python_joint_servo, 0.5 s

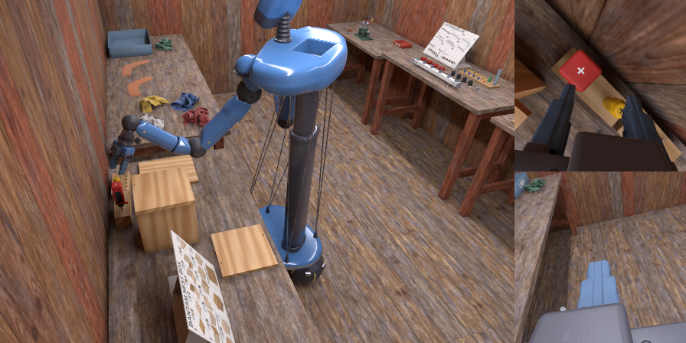R joints 46 -3 141 0 -64 0, 408 -558 360, 67 -69 -27, -72 -69 0, 0. L joints 44 38 90 -12 -103 34, 492 678 278, 15 43 -89, 98 -14 10, 50. Torso joints 667. Base. Camera -718 1583 1300, 39 -70 -60, -87 -49 2
right.servo_j([0.810, -0.044, 2.460, 0.008, -1.116, -0.007])
right.gripper.move(0.000)
left.servo_j([0.771, 0.669, 1.569, -0.208, -1.800, 0.586])
left.gripper.move(0.050)
torso.move(0.667)
base.move(0.000, 0.000, 0.000)

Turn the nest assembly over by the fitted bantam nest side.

right.servo_j([0.811, -0.045, 2.460, 0.009, -1.115, -0.007])
left.servo_j([0.629, 0.420, 1.866, -0.508, -1.588, 1.119])
